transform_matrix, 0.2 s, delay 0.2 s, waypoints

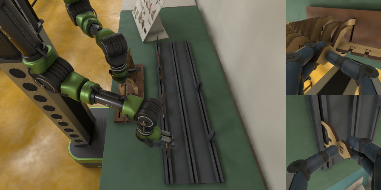R 486 -378 85, 50 -8 -86, 87 5 49, 13, tips 0 -1 142, 12 29 147, -12 30 147. L 323 -86 189, 0 53 -85, 1 -85 -53, 0, tips 0 -4 138, 12 -19 150, -12 -19 150. Base. Camera 451 -653 810, -6 59 -80, 100 0 -7
right matrix: -0.006 0.868 0.497 0.486 0.996 0.052 -0.078 -0.378 -0.094 0.494 -0.864 0.085; gripper: 0.013; thumb: 0.000 -0.001 0.142; index: 0.012 0.029 0.147; middle: -0.012 0.030 0.147
left matrix: 1.000 0.006 0.001 0.323 0.004 -0.846 0.533 -0.086 0.004 -0.533 -0.846 0.189; gripper: 0.000; thumb: 0.000 -0.004 0.138; index: 0.012 -0.019 0.150; middle: -0.012 -0.019 0.150
base: 0.000 0.000 0.000

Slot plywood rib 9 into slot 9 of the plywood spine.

right matrix: -0.006 0.868 0.496 0.486 0.996 0.052 -0.078 -0.378 -0.094 0.494 -0.865 0.085; gripper: 0.014
left matrix: 1.000 0.006 0.002 0.323 0.004 -0.846 0.533 -0.082 0.005 -0.533 -0.846 0.189; thumb: 0.000 -0.023 0.122; index: 0.012 -0.013 0.148; middle: -0.012 -0.013 0.148
